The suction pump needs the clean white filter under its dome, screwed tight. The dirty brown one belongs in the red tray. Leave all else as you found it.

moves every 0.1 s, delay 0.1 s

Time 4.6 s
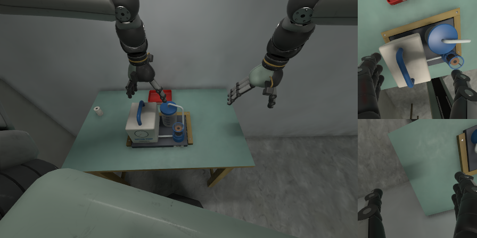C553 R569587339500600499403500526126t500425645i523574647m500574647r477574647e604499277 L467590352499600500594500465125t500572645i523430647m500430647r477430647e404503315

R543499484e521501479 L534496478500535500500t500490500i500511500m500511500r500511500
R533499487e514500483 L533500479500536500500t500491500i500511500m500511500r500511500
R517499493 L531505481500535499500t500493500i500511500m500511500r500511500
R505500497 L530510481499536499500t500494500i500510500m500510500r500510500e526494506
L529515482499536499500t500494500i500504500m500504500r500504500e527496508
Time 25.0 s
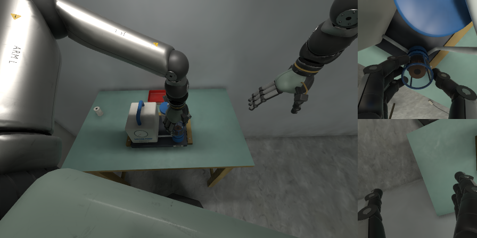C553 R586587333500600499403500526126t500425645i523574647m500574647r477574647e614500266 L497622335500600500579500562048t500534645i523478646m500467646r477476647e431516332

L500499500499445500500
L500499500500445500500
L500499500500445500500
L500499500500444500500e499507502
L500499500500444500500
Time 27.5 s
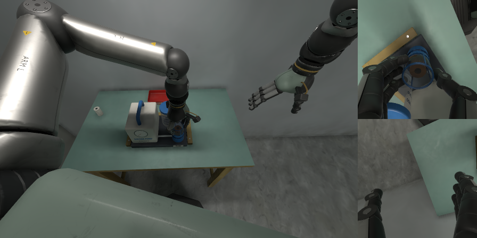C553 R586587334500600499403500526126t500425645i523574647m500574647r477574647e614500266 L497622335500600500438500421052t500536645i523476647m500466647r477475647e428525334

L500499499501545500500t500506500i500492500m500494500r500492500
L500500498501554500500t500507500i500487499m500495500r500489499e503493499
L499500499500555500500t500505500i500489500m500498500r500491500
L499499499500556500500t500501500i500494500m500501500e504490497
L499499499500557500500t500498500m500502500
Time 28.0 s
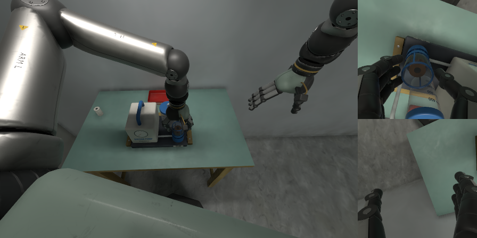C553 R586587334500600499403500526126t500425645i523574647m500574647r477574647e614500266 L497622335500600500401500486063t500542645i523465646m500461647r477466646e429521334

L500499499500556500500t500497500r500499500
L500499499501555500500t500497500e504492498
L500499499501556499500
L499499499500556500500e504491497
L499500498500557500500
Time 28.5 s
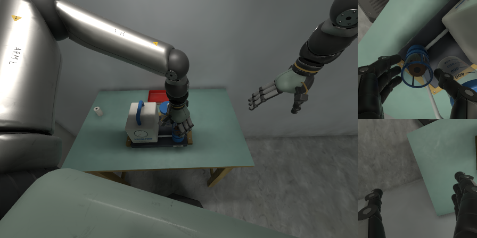C553 R586587334500600499403500526126t500425645i523574647m500574647r477574647e614500266 L497622335500600500438500579059t500540645i523463647m500463647r477463647e430516332

L499500499501555500500e505490497
L500499499501556500500
L500499499500556500500
L499500499500556500500e505491496
L499500499500556499500
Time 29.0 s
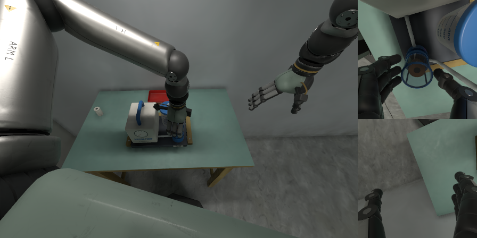C553 R586587334500600499403500526126t500425645i523574647m500574647r477574647e614500266 L497622335500600500538500593058t500539645i523463647m500463647r477463647e433512330

L499499499501556500500
L499499499501555500500e507490496
L500499499500555500500e502498500
L500499499500556500500
L499500500500556499500e500501500
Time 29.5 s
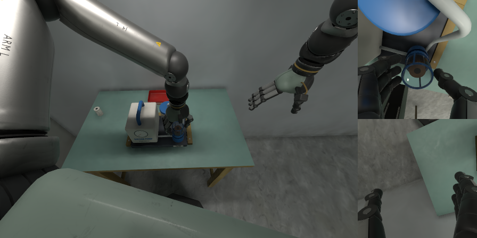C553 R586587334500600500403500526126t500425645i523574647m500574647r477574647e614500267 L497622335500600500599500514058t500539645i523463647m500463647r477463647e435507328

L499499499501552499500e497505502
L499499499501532500500
hold
hold
hold
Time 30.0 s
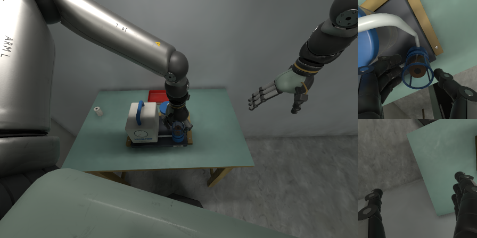C553 R586587334500600499403500526126t500425645i523574647m500574647r477574647e614500266 L497622335500600500584500446058t500539645i523463647m500463647r477463647e435508329

Lt500497500i500503500m500503500r500504500
L499499498500499500500t500495500i500505500m500505500r500505500
L499499498500498500500m500505500r500505500
Lt500495500i500505500m500505500r500505500
L500499499500498500500t500499500i500505500m500501500r500505500
Lt500501500i500505500r500505500
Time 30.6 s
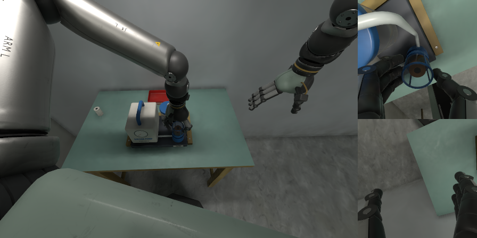C553 R586587334500600499403500526126t500425645i523574647m500574647r477574647e614500266 L497622335500600500585500447051t500535645i523468647m500466647r477468647e434508329

L500500499500498499500t500501500i500505500r500506500
Li500505500r500506500
L499499499500498500500i500505500r500506500
Li500505500r500501500
L500499499500499500500i500505500
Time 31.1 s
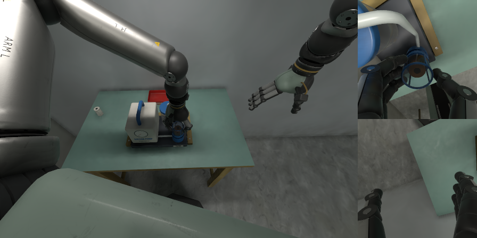C553 R586587334500600499403500526126t500425645i523574647m500574647r477574647e614500266 L497622335500600500587500450052t500536645i523474647m500466647r477475647e434508329

L500499499500495500500t500495500i500502500m500503500r500504499
L500499499500476500500t500486498i500506498m500508499r500509498
L500499498500455500500t500477494i500511496m500512497r500513496
L500499498500446500500t500477493i500512496m500513497r500514496
L500499499499445500500t500476493i500514496m500515497r500516496e497510504
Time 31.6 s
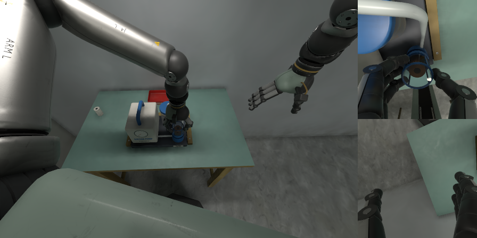C553 R586587333500600499403500526126t500425645i523574647m500574647r477574647e614500266 L497622335500600500599500485048t500533645i523477647m500467647r477476647e433510330

L500499499499444500500r500515496
L499499498500445500500
L500499498500445500500e498509504
L500499498500445500500
L500499499500445500500
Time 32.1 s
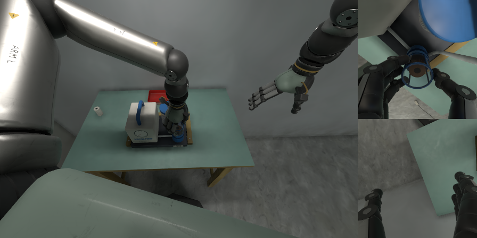C553 R586587333500600499403500526126t500425645i523574647m500574647r477574647e614500266 L497622334500600500563500577047t500533645i523477646m500468647r477477647e431516332

L500499499499444500500e498509503
L500499499499443500500
L500499499500444500500
L500499499500445500500e499508502
L500499499499444500500
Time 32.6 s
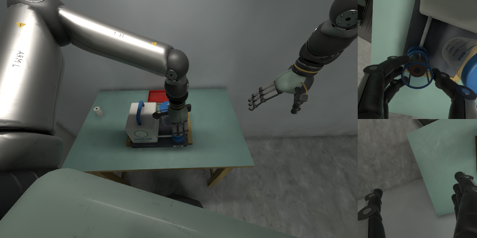C553 R586587333500600499403500526126t500425645i523574647m500574647r477574647e614500266 L497622334500600500465500594047t500533645i523478647m500468647r477477647e429521333

L500499499499444500500e499506502
L500499499499444500500e502496499
L500499499500444500500
L500499499500444500500e500503501
L500499499499444499500e500500500
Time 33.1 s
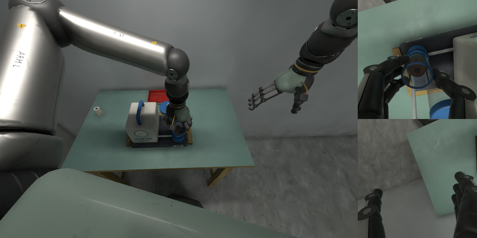C553 R586587333500600499403500526126t500425645i523574647m500574647r477574647e614500266 L497621334500600500401499517047t500533645i523478647m500468647r477477647e429521334

L500499499499444499500e501496499
L500499499500444500500
L500499499500448500500
L500498499500463500500e498504501
L499496499500480500500
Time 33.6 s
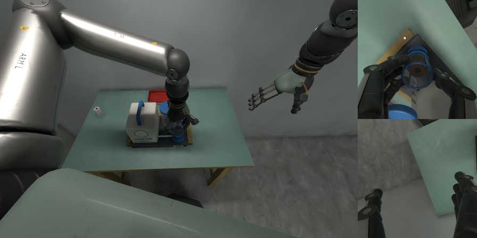C553 R586587334500600499403500526126t500425645i523574647m500574647r477574647e614500266 L497622334500600500434500425047t500533645i523478647m500468647r477477647e428523334

L499497499500493500500
hold
hold
L500486499
L500472499500501499500e498479492
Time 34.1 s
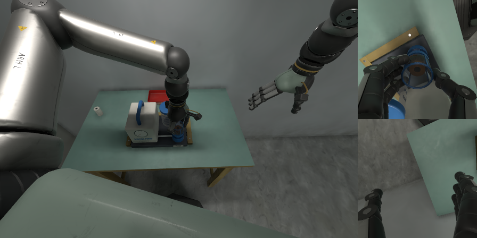C553 R586587334500600499403500526126t500425645i523574647m500574647r477574647e614500266 L497621334500600500449500414047t500533645i523478647m500468647r477477647e428522334

L502465499500507499500e500468488
L506465498500514500500e505471489
L520473499500517501500e520481494
L534485501500517500500e535490499
L543503501500517500500e545500503
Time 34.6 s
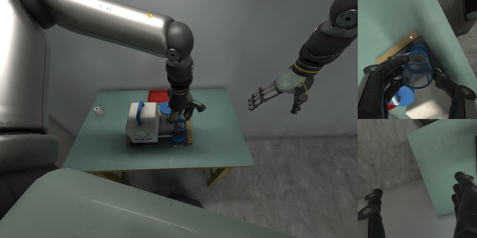C553 R586587334500600500403500526126t500425645i523574647m500574647r477574647e614500267 L499606335500600500438500422047t500533645i523478647m500468647r477477647e431510329

L545520500500517500500e549510506
L540534500500517500500e546519507
L532539500501516499500e539525507
L525544500501516499500e531532508
L520546500501516499500e528532506
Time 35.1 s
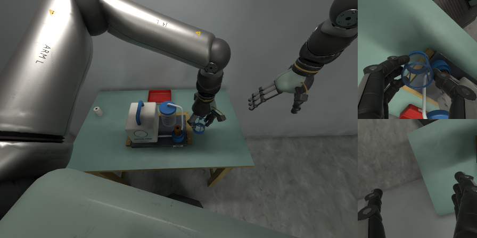C553 R585587333500600499403500526126t500425645i523574647m500574647r477574647e613500266 L522617335499600500415499448047t500533645i523478647m500468647r477477647e454515331

L512542500500512499500e521527504
L505533499500507499500
L501523499501503499500i500512497
L499515499
L498507499
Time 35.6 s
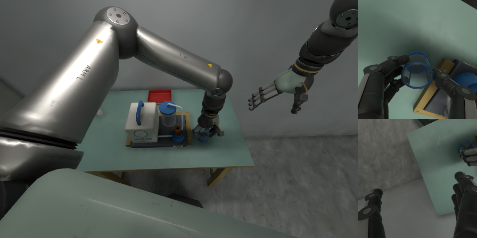C553 R585587333500600499403500526126t500425645i523574647m500574647r477574647e613500266 L529637335500600500406500465047t500533645i523478647m500468647r477477647e464528334

hold
L499499499500500500500
hold
Lt500482495i500509497m500511498r500511497
L499499500500501500500t500494499i500503499m500504499r500504499
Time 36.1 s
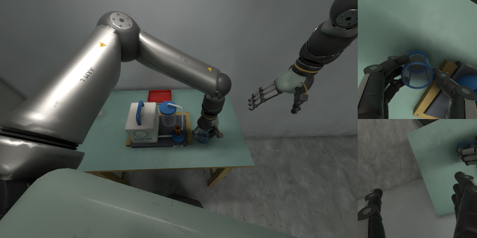C553 R586587333500600500403500526126t500425645i523574647m500574647r477574647e613500266 L529639335500600500406500465047t500533645i523477647m500468647r477477647e464530334

Lt500501500i500499500m500499500r500499500
L499499499500502500500
Li500499500m500499500r500499500
Lt500501500i500499500m500499500r500499500
Lt500502500i500497500m500497500r500497500
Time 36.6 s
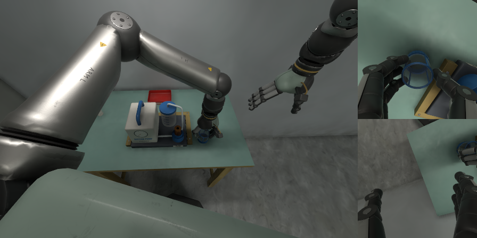C553 R586587333500600499403500526126t500425645i523574647m500574647r477574647e613500266 L529639335500600500406500467051t500535645i523476647m500466647r477476647e464529334

Lt500507500i500491500m500493500r500491500
Lt500510500i500484499m500492500r500484499
Lt500507500m500495500r500487499
Lt500503500i500492500r500493499
Lt500499500i500498500m500501500
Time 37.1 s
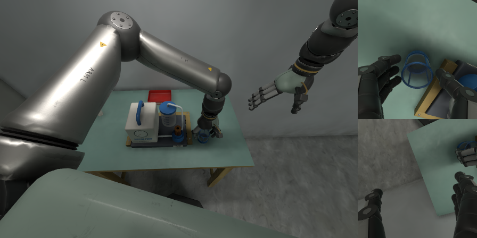C553 R586587333500600499403500526126t500425645i523574647m500574647r477574647e613500266 L529639335500600500406500467066t500543645i523461646m500459647r477461647e464529334

L498500499t500498500m500502500
hold
Lt500498500
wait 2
L499485499
L498471499
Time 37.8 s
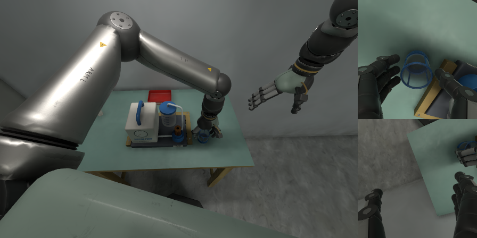C553 R585587333500600499403500526126t500425645i523574647m500574647r477574647e613500266 L529639335500600500406500467063t500541645i523461647m500460647r477461646e464530334

L492461499e487475496
L484456499e480471495
L477456499e473472495
L470461498500499500500e467477496
L464466498e462479495
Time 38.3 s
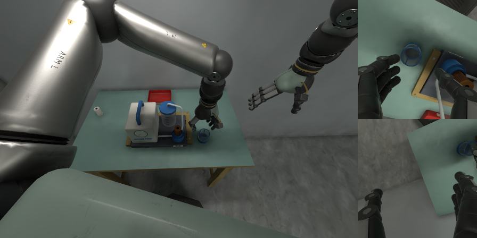C553 R585587333500600500403500526126t500425645i523574647m500574647r477574647e613500266 L523619335500600500406500467063t500541645i523461647m500460647r477461646e455516332

L460474499
L456485499
L456498498499499501500
L465511498
L479518499500499500500
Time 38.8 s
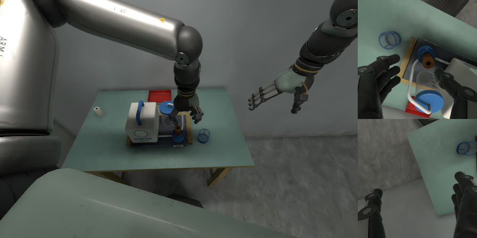C553 R586587334500600500403500526126t500425645i523574647m500574647r477574647e614500266 L502608335500600500406500466063t500541645i523461647m500460647r477461646e432510330

L490514499
hold
hold
hold
hold
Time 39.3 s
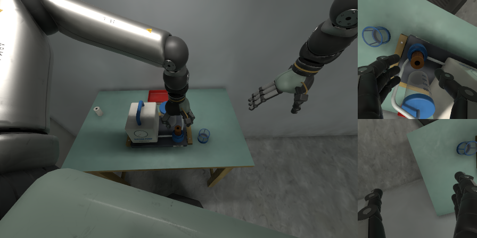C553 R586587333500600499403500526126t500425645i523574647m500574647r477574647e614500266 L497614334500600500406500465063t500541645i523461647m500460647r477461646e428513330

hold
L499511500t500497500i500503500m500504500r500503500e505503502
L498522500t500493500i500507500m500507500r500507500
L498525500t500490500i500510500m500510500r500510500
L499522499t500488500i500512500m500511500r500512500
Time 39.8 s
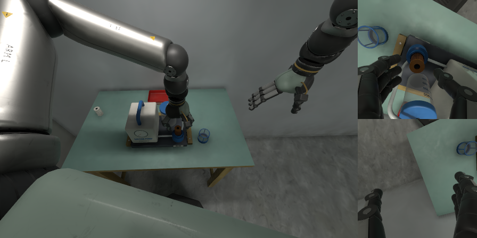C553 R586587334500600500403500526126t500425645i523574647m500574647r477574647e614500266 L496620335500600500406500465055t500538645i523464647m500465647r477465646e429515331

L499518499t500488500i500512500m500512500r500512500
L499513499t500488500i500512500m500512500r500512500
L500506499t500498500i500501500m500502500r500501500
L500501499t500494498i500503499m500503499r500502499
Lt500498500i500502500m500501500r500502500
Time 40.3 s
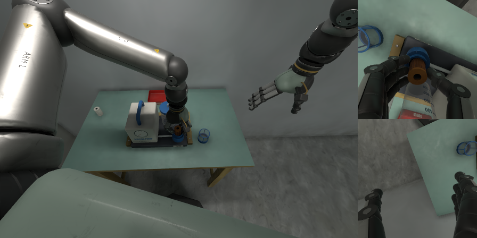C553 R586587333500600499403500526126t500425645i523574647m500574647r477574647e614500266 L496627335500600500406500465030t500525645i523477647m500477647r477478646e430520333

Lt500499500i500501500m500501500r500500501
Lt500498500i500501500m500502500r500501500
Lt500496499i500501500m500503499
Li500501499r500501499
Lt500495499i500502500m500504499r500502500
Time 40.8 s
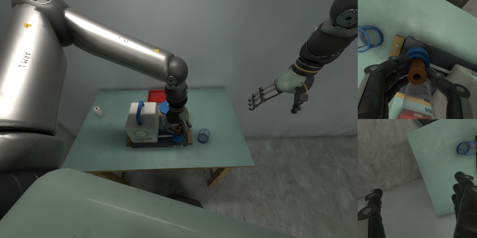C553 R586587334500600499403500526126t500425645i523574647m500574647r477574647e614500266 L496627335500600500406500465027t500523645i523479646m500478647r477479646e430520333

L499497499r500502500
L499488499m500505499
L499477500i500502500
L499467501t500496499m500506499r500501500
L497461503e494477489
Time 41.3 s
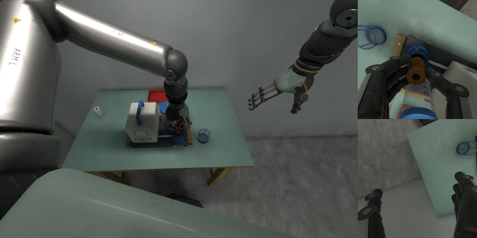C553 R586587333500600499403500526126t500425645i523574647m500574647r477574647e614500266 L496620335500600500406500465026t500521644i523481646m500477647r477481646e429518332

L494456509
L490456518
L487458527
L484465532e495479486
L482473539e500478487
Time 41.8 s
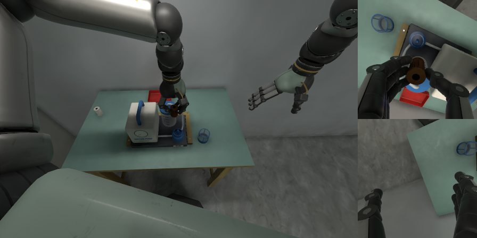C553 R586587334500600499403500526126t500425645i523574647m500574647r477574647e614500266 L492598345501600500406500465026t500521644i523482646m500478647r477482646e423507326

L482481543e504488494
L481491546e506499501
L481501546e510506506
L481509546
L482514546
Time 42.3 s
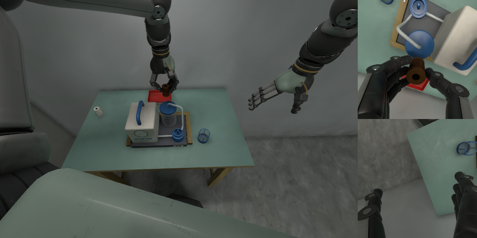C553 R586587334500600499403500526126t500425645i523574647m500574647r477574647e614500266 L482592369500600499406500465026t500521644i523482646m500478647r477482646e423502323

L483520544
L484523542
L485526540
L485529539
L486532538e523538517
